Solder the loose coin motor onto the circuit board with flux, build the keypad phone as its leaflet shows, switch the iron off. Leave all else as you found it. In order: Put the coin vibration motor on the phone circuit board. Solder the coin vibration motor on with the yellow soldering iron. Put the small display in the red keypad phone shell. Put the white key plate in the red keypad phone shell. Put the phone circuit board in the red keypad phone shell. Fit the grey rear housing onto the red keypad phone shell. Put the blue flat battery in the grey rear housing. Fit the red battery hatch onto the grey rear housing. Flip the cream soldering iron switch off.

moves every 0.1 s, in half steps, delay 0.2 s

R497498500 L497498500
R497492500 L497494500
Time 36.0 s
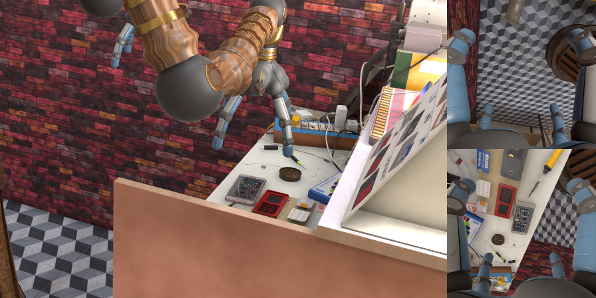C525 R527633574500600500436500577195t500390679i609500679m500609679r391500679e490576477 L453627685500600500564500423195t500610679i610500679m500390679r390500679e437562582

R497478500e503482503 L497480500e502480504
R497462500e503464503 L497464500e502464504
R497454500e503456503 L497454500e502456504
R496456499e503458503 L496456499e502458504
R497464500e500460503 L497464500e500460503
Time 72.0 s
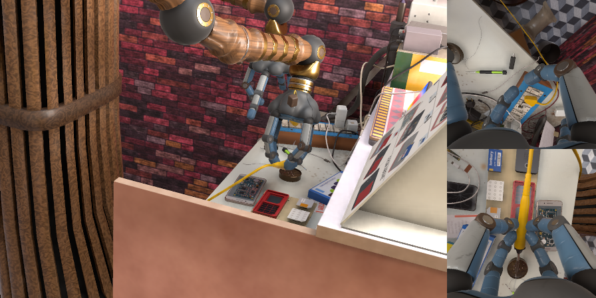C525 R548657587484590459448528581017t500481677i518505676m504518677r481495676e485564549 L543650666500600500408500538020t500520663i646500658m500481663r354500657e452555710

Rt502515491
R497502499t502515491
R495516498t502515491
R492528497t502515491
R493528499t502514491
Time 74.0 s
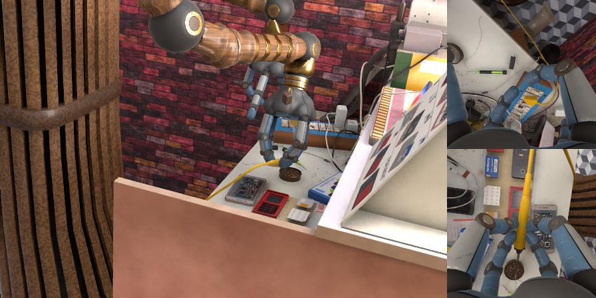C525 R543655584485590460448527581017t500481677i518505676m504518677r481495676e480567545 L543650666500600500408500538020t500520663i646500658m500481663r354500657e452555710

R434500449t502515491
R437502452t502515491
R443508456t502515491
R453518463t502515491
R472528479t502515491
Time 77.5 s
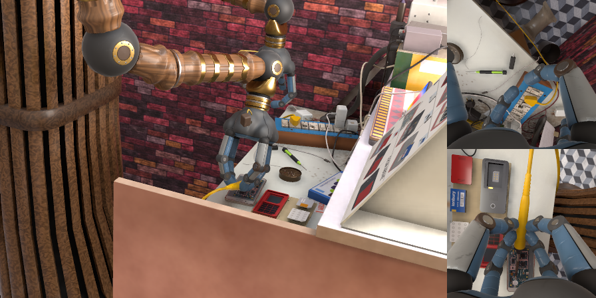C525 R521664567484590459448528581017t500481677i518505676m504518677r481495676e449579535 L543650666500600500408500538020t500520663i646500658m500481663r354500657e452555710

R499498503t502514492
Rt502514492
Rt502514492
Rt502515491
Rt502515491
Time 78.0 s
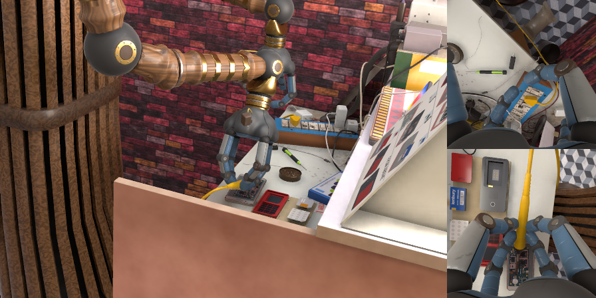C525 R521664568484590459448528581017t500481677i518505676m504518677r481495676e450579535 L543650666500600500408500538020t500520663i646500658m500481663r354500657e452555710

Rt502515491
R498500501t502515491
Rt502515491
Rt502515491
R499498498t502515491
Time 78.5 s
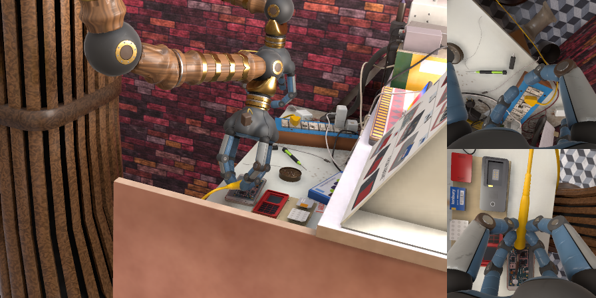C525 R521664568484590459448528581017t500481677i518505676m504518677r481495676e451579535 L543650666500600500408500538020t500520663i646500658m500481663r354500657e452555710

Rt502515491
Rt502515491
Rt502515491
Rt502515491
Rt502515491
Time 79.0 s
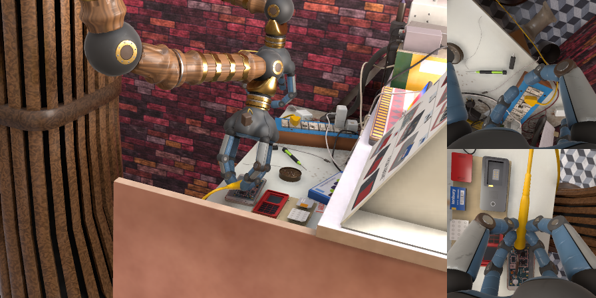C525 R521664568484590459448528581017t500481677i518505676m504518677r481495676e451579535 L543650666500600500408500538020t500520663i646500658m500481663r354500657e452555710

Rt502515491
Rt502515491
Rt502515491
Rt502515491
Rt502515491
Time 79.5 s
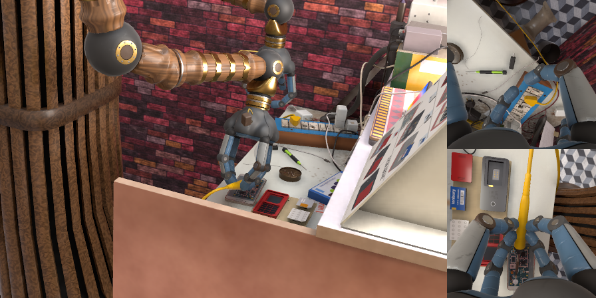C525 R521664568484590459448528581017t500481677i518505676m504518677r481495676e451579535 L543650666500600500408500538020t500520663i646500658m500481663r354500657e452555710

Rt502515491
Rt502515491
Rt502515491
Rt502515491
Rt502515491
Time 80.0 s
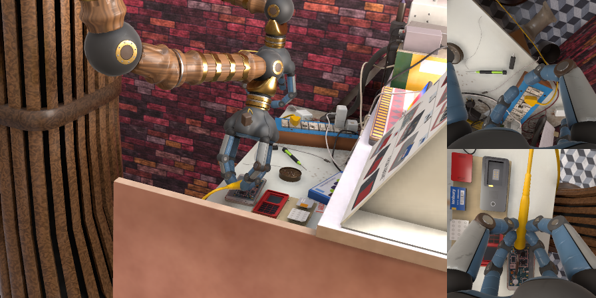C525 R521664568484590459448528581017t500481677i518505676m504518677r481495676e451579535 L543650666500600500408500538020t500520663i646500658m500481663r354500657e452555710

Rt502515491
Rt502515491
Rt502515491
Rt502515491
Rt502515491
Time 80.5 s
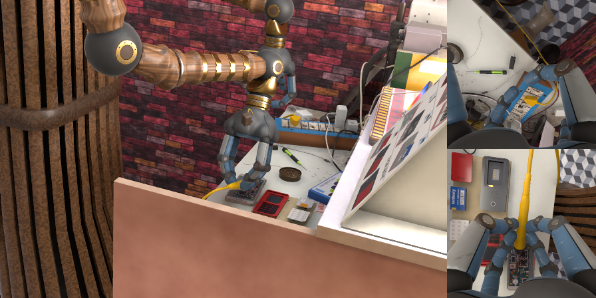C525 R521664568484590459448528581017t500481677i518505676m504518677r481495676e451579535 L543650666500600500408500538020t500520663i646500658m500481663r354500657e452555710

R497498497t502515491
R488484487t502515491
R478466477503502497500t502515491
R463474463510508494500t502515491
R454492450518512491500t502515491
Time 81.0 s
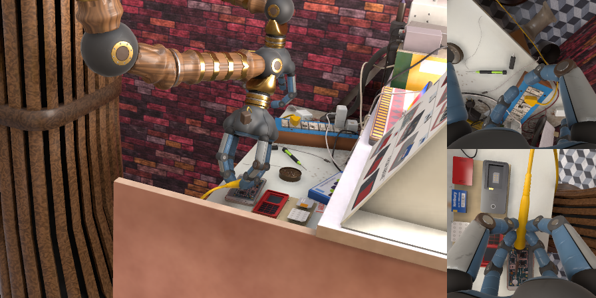C525 R520661567485590460449527581017t500481677i518505676m504518677r481495676e449579535 L543650666500600500408500538020t500520663i646500658m500481663r354500657e452555710

R447504439521514489500t502515491
R444508437521516487500t502515491
R444510437521518487500t502515491
R444512437523518486500t502515491
R446516436522516485500t502515491
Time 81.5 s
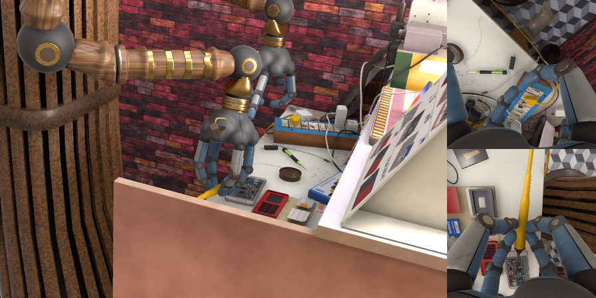C525 R507661553490597480462515591017t500481677i518505676m504518677r481495676e418581538 L543650666500600500408500538020t500520663i646500658m500481663r354500657e452555710

R446520438521516487500t502515491
R457530453515514489500t502515491
R476544473508508494500t502515491
R489548489t502515491
R498540494t502515491
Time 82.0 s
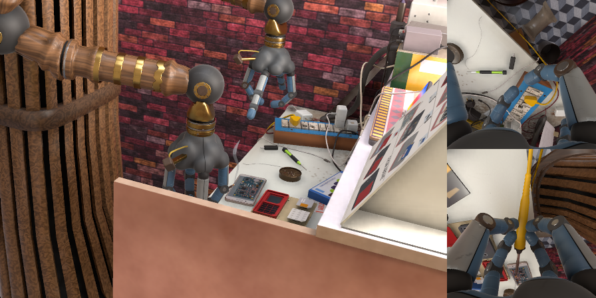C525 R495667539499600500477500597017t500481677i518505676m504518677r481495676e394575545 L543650666500600500408500538020t500520663i646500658m500481663r354500657e452555710

R499532498t502515491
R497524499499500498500t502515491
R496514500t502515491
Rt502515491 L497498499
Rt502515491
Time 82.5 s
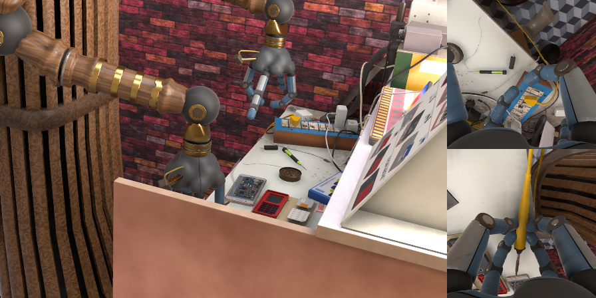C525 R494677538500600500477500597017t500481677i518505676m504518677r481495676e395576545 L543650666500600500408500538020t500520663i646500658m500481663r354500657e452555710

Rt502515491
Rt502515491
Rt502515491
Rt502515491
Rt502515491
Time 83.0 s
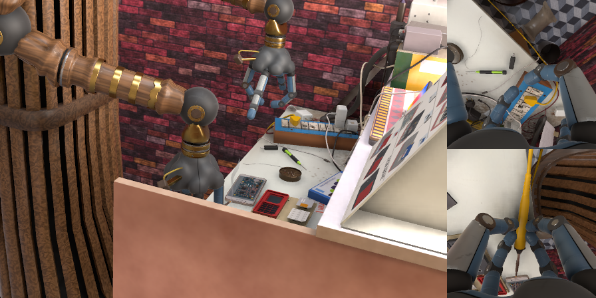C525 R494677538500600500477500597017t500481677i518505676m504518677r481495676e395576545 L543650666500600500408500538020t500520663i646500658m500481663r354500657e452555710

Rt502515491
Rt502515491
Rt502515491
Rt502515491
Rt502515491
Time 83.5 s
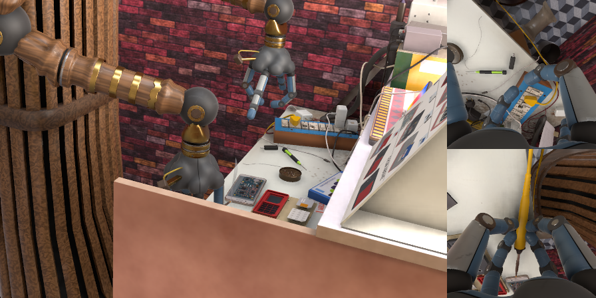C525 R494677538500600500477500597017t500481677i518505676m504518677r481495676e395576545 L543650666500600500408500538020t500520663i646500658m500481663r354500657e452555710

Rt502514492i486487492m488484490r512513493
R499500498t501507496i494496497m496492496r506504497 Lt500505500m500494500
Rt500499500i500499500m499500500r500501500 Lt500510500m500489500
Ri501499500m500501500r499500500
Rt500498500i502499500m499502500r498501500 Lt500505499
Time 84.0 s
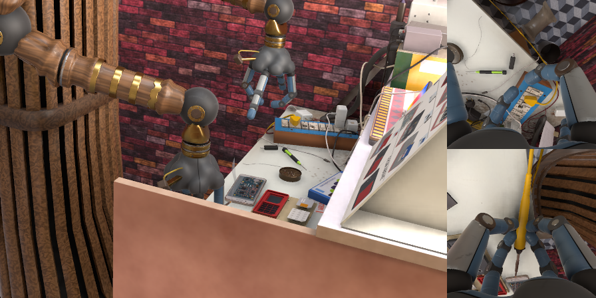C525 R494677538500600500477500597018t500481677i519506676m505518677r481494676e395576545 L543650666500600500408500538025t500523663i646500658m500478663r354500657e452555710

Rt500498500i502499500m499502500r497501500
Rt500497500i503499500m499503500r496502500
Rt500489500i512496501m497513500r488504501
Rt500489501i513496502m496513501r486505502
Ri510496502r490504502
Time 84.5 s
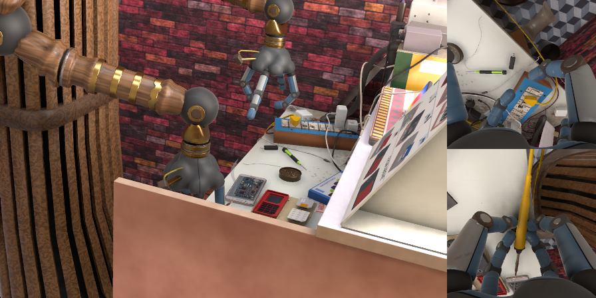C525 R494677538500600500477500597026t500476677i522505676m504522677r477495676e395576544 L543650666500600500408500538040t500530662i646500658m500470663r354500657e452555710

Rr496502501
Rm499502501r500501501 L505502470
R497496499t500499501 L515510425
R499496498 L522514396
R499494498i501499500 L525514388
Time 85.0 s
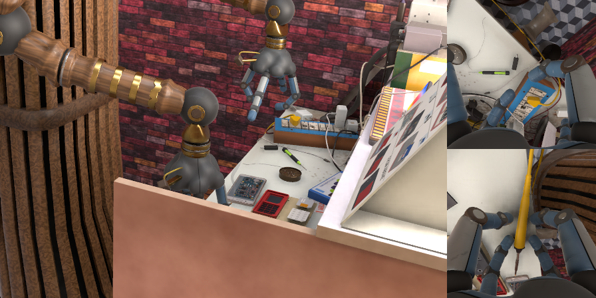C525 R494677538500600500477500597048t500466678i534501678m500534678r465499678e395576544 L544651662500600499408500538040t500530662i646500658m500470663r354500657e453556709

R499480498 L523514387e549544439
R498458501 L522514390e548540437
R498436501 L521514392500498500500e542540429
R497416499 L523514391e539538421
R494404496 L522514390e538534418
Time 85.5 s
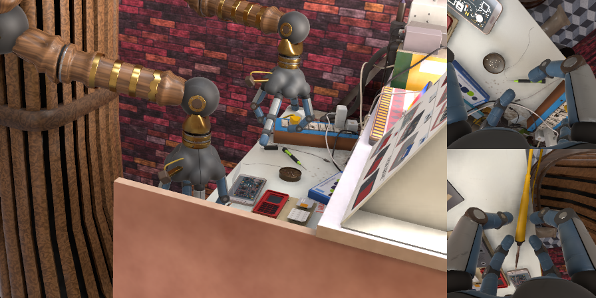C525 R494670538500600500477500597050t500465679i534500678m500534679r466500679e394575545 L550655632499600500407499538040t500530662i646500658m500470663r354500657e465568693

R488404492501502502500 L522514390499500498500e534532415
R470416475501510502500 L523514391e530528410
R445434455500518500500 L523512391
R422456441500524500500e443468536 L520512390
R410476433501528502500 L521512392497500499500
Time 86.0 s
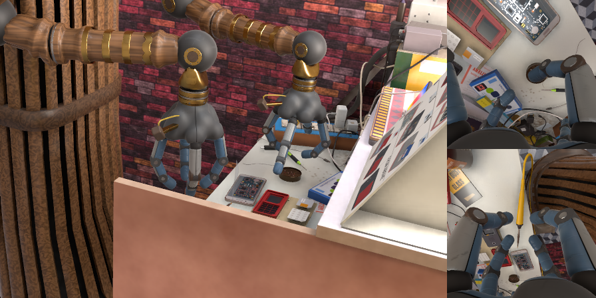C525 R490646534501600500482500598050t500465679i535500678m500534679r466500679e388573547 L557660601499600499407499537040t500530662i646500658m500470663r354500657e475578668

R407488430501530502500 L520518406
R406490428498530501500 L518528422
R408490429498530501500e461464542 L509540449
R409488431498530501500e472468542 L502546480
R432490450499522503500e482478529 L500536500
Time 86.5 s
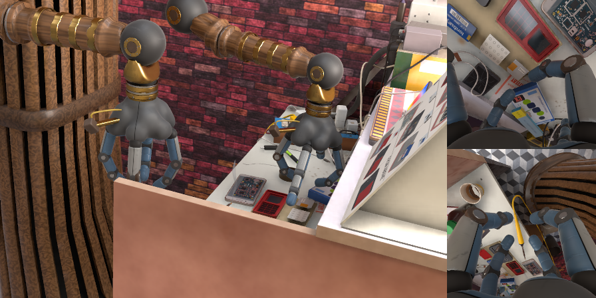C525 R466640516501600501509499600050t500465679i535500678m500534679r466500679e372563557 L562666575498600498407499537040t500530662i646500658m500470663r354500657e481581640

R468496481e494492511 L500514504
L500502504
R501500502 L499500503
hold
hold
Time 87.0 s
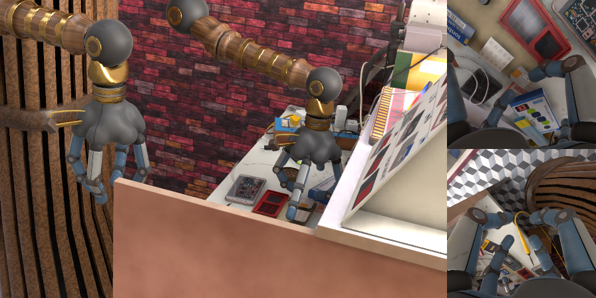C525 R454639507500600501522499598050t500465679i535500678m500534679r466500679e368558564 L563672574499600498407500537040t500530662i646500658m500470663r354500657e482581636

hold
L499498503
hold
L499498503
hold
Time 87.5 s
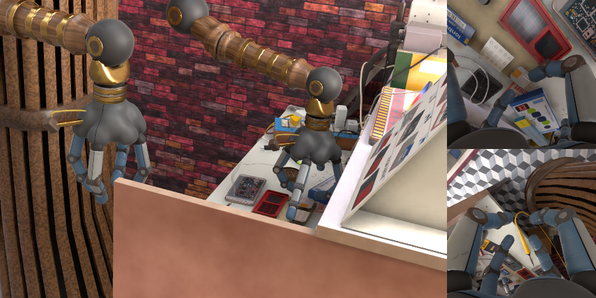C525 R454639507500600500522500598050t500465679i535500678m500534679r466500679e368558563 L563672574499600498407500537040t500530662i646500658m500470663r354500657e482581637

hold
L501516502
L501530502500498500500
L500528500
L500516500
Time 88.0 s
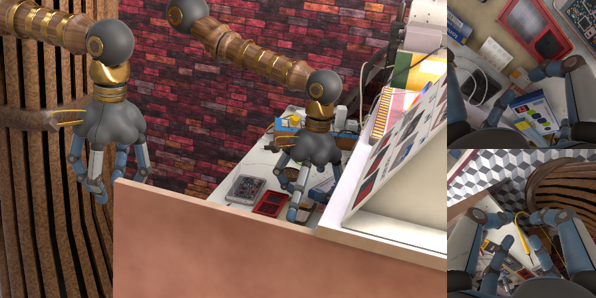C525 R454639507500600500522500598050t500465679i535500678m500534679r466500679e368558563 L563675575499600498407500537040t500530662i646500658m500470663r354500657e482581636

L499506503
hold
hold
L498500501
Lt500497501m500503500
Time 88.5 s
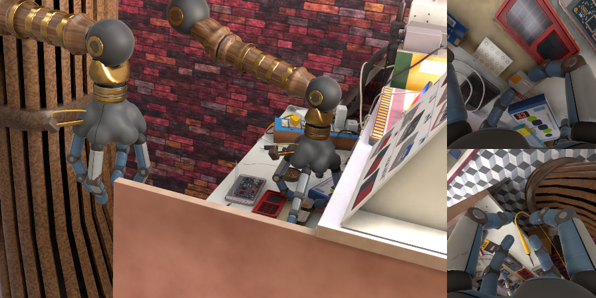C525 R454639507500600500522500598050t500465679i535500678m500534679r466500679e368558563 L563678575499600498407500536040t500530662i646500658m500470663r354500657e482581634

Lt500495501m500506500
Lt500495500
Lt500495500m500506500
Lt500496497i499500501m500506496r501500502
Lt500491494i496500504m500514491r505500504
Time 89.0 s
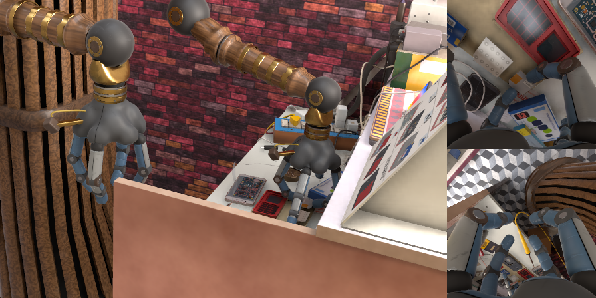C525 R455639507500600500522500598050t500465679i535500678m500534679r466500679e368558563 L563678575499600498407500536031t500525663i646500658m500475663r354500657e482581634

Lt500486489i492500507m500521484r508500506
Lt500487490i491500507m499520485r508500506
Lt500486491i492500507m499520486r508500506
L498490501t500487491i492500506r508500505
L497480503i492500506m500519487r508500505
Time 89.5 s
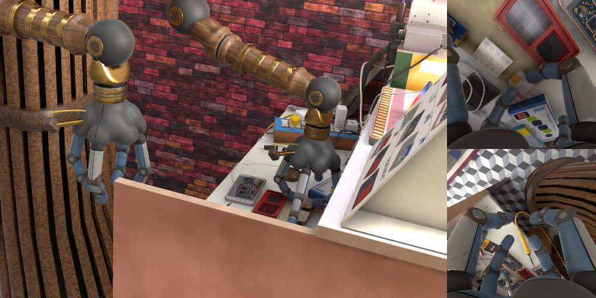C525 R454639507500600500522500598050t500465679i535500678m500534679r466500679e368558563 L563678575499600498407500536030t500524663i638500664m500475663r362500664e482581634

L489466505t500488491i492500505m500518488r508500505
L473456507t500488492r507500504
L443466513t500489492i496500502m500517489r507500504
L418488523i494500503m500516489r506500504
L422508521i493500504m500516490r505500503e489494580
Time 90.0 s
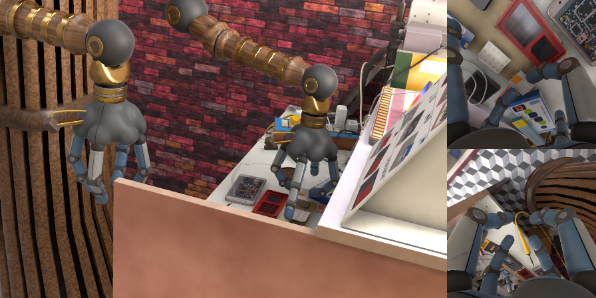C525 R455639507500600500522500598050t500465679i535500678m500534679r466500679e368558563 L559670576500600498407500536029t500524664i627500672m500475663r374500671e481581640

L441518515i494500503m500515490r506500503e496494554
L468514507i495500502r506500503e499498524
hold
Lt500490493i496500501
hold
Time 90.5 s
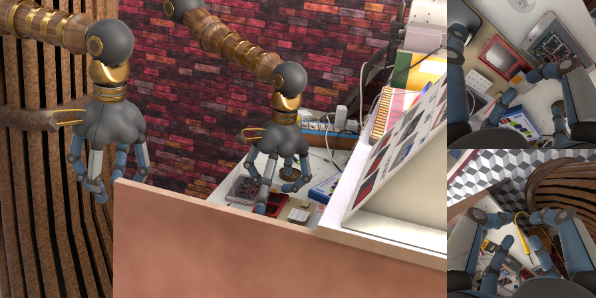C525 R454639507500600500522500598050t500465679i535500678m500534679r466500679e368558563 L544672580500600499407500536029t500524664i619500676m500475663r383500676e478580658

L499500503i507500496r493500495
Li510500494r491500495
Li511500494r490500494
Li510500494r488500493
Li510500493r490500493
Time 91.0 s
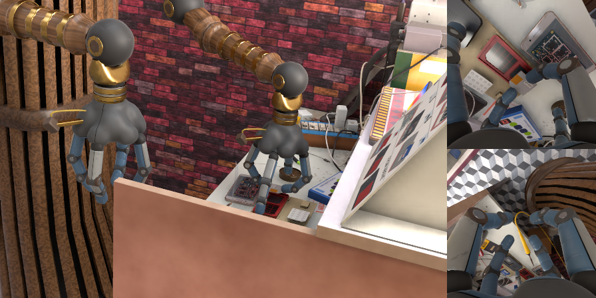C525 R454639507500600500522500598050t500465679i535500678m500534679r466500679e368558563 L544672580499600498407500536029t500524664i623500672m500475663r377500673e478580658

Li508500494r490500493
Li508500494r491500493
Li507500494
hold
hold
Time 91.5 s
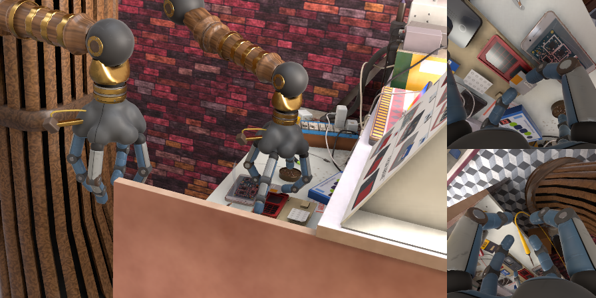C525 R454639507500600500522500598050t500465679i535500678m500534679r466500679e368558563 L544673580499600498407500536029t500524664i636500664m500475663r363500663e478580658

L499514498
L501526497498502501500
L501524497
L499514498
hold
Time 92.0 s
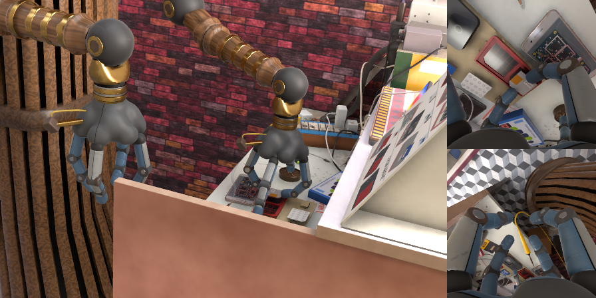C525 R454639507500600500522500598050t500465679i535500678m500534679r466500679e368558563 L545676579499600498407500537029t500524664i639500661m500475663r361500661e478580656

L498500501
hold
hold
Lt500495496i501500500m500508495
Lt500499500i500499500m500501500
